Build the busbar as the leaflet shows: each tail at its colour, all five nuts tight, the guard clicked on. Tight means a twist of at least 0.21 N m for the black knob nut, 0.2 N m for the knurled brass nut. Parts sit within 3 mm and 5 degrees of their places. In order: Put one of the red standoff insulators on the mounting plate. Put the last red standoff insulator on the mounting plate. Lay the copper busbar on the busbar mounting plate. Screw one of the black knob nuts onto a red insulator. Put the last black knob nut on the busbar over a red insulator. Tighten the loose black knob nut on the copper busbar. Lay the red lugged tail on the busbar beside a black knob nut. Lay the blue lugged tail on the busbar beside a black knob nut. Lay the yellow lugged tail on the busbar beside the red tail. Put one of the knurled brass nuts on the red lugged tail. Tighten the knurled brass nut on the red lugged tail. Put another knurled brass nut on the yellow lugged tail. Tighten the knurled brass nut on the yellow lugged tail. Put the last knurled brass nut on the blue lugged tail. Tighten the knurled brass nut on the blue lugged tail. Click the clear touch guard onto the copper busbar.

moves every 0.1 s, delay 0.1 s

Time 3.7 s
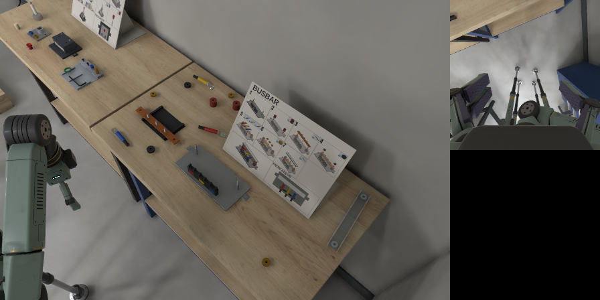C555 R399700359500600500542500409120e399683280

hold
B503501500
B511503500
B522507500
B533511500
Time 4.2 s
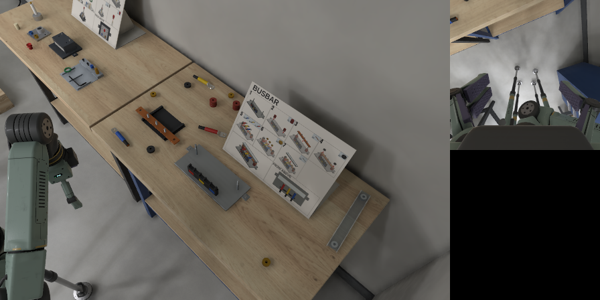C555 R401700361500600500542500409120e401683281

B542514501
B549516501
B555517500
B559518500
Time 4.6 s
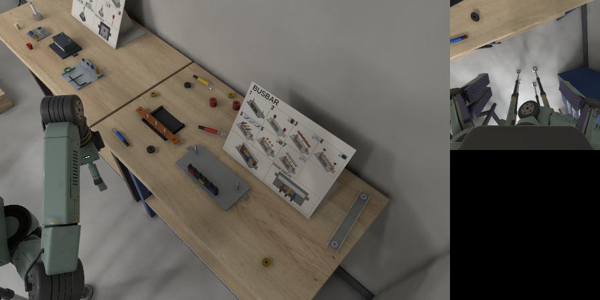C555 R416700375500600500542500409120e414683294

B562520501
B563520501
B561519500
B557518500
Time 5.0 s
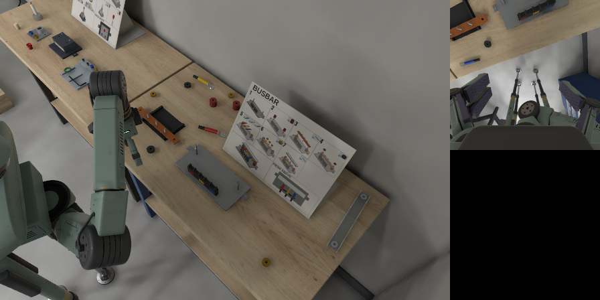C555 R438700395500600500542500409120e435683313

B552517501
B545515501
B537512500
B528509500
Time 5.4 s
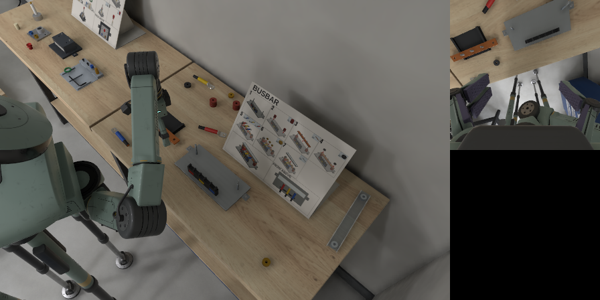C555 R455700410500600500542500409120e453683330

B517505500
B507502500
hold
hold
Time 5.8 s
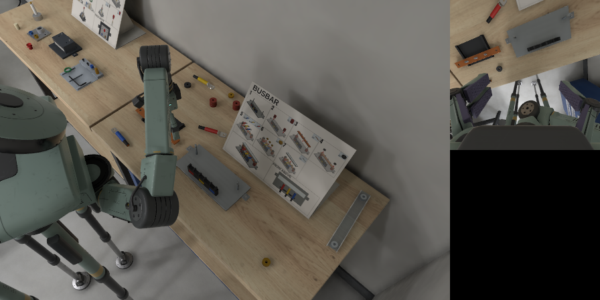C555 R459700415500600500542500409120e459683336

hold
hold
hold
R504507513500500500460
R510514527500500500460e515501521
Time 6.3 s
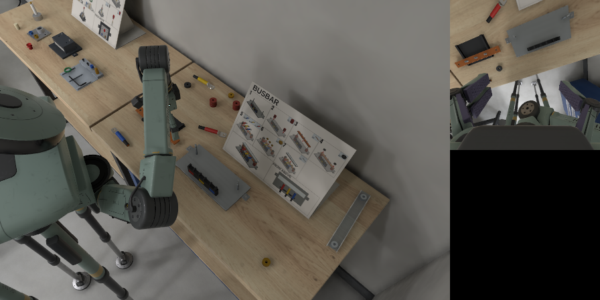C555 R459700414500600500542500409120e459683336

R514520540500500500460e521503531
R516523546500500500460e524506538
R517525549500500499460e530514544
R518526551501500499460e526514545
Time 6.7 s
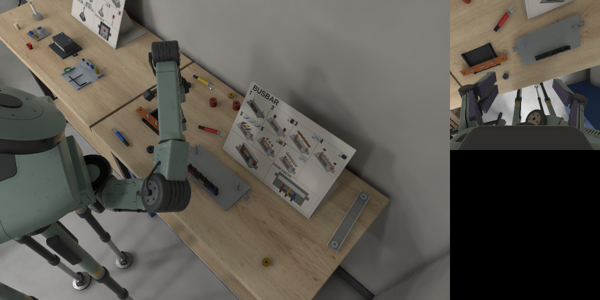C555 R465708430499600499542500409097e467684348

R517526551501500500460
R517525550501500499467e517514544
R517525551e519521546
R518526551
